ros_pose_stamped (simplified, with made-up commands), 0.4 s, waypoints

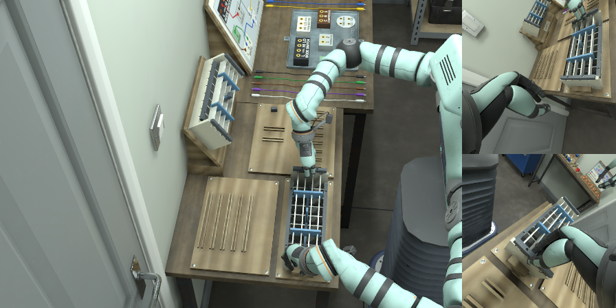R 467 -39 93, -8 -21 -97, -10 98 -20, 5, tips 14 27 106, 17 45 104, 4 44 103. L 480 348 187, 0 0 -100, -77 64 0, 14, tips 13 -26 104, 18 -53 106, 3 -53 106. Base. Camera 462 1104 1523, 13 -63 -76, -99 -14 -6
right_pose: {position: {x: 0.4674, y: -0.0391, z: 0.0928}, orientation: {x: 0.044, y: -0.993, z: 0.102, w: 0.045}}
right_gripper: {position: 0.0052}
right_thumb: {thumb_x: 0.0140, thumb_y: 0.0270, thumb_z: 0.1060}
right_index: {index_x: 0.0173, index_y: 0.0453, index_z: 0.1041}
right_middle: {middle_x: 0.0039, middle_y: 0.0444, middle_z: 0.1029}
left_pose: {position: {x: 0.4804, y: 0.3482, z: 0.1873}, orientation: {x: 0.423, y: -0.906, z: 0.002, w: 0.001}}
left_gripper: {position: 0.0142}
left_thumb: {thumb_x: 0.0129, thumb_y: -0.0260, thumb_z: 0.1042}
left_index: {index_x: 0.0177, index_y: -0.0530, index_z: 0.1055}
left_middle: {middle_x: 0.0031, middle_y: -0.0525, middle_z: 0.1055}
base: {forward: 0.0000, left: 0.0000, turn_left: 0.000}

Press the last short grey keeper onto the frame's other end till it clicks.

right_pose: {position: {x: 0.4671, y: -0.0389, z: 0.0905}, orientation: {x: 0.044, y: -0.993, z: 0.103, w: 0.045}}
right_gripper: {position: 0.0000}
right_thumb: {thumb_x: 0.0142, thumb_y: 0.0366, thumb_z: 0.1036}
right_index: {index_x: 0.0169, index_y: 0.0391, index_z: 0.1016}
right_middle: {middle_x: 0.0041, middle_y: 0.0406, middle_z: 0.1009}
left_thumb: {thumb_x: 0.0131, thumb_y: -0.0261, thumb_z: 0.1042}
left_index: {index_x: 0.0180, index_y: -0.0535, index_z: 0.1051}
